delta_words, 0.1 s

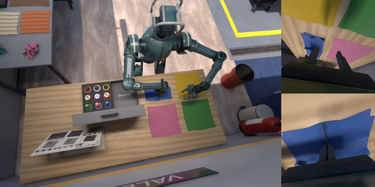R 303 1273 431, 0 100 0, 99 0 16, 2. L 498 1155 383, -47 88 -10, 17 -2 -98, 56. Base. Camera 1287, 9 94 32, 99 -10 0

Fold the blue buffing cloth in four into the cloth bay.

R left 1 up 2 near 2 open 1 L right 0 tipaway 0 B500500500
